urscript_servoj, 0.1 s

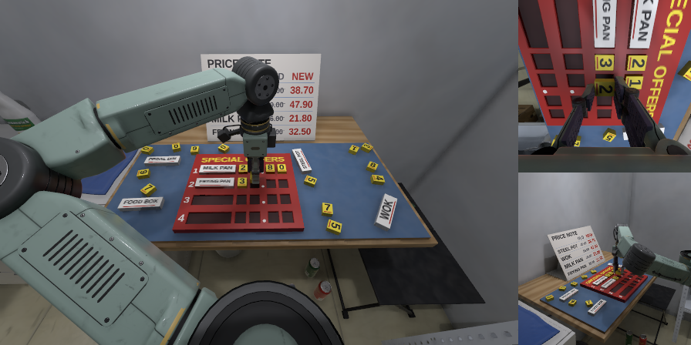R joints -72 110 73 120 64 94 -148, 606 43 76, 1 0 -100, 100 9 1, 31. Torso joints 579. Base. Head 4 46. Camera 237 6 460, 69 5 -72, 8 -100 0
servoj([-1.2584, 1.9285, 1.2660, 2.1023, 1.1182, 1.6346, -2.5766])
rq_move(189)
set_torso([0.579])
set_base([0.000, 0.000, 0.0000])
set_head([0.0756, 0.8002])

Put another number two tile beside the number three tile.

servoj([-1.2609, 1.9155, 1.2810, 2.1146, 1.1354, 1.6230, -2.5773])
rq_move(255)
set_torso([0.580])
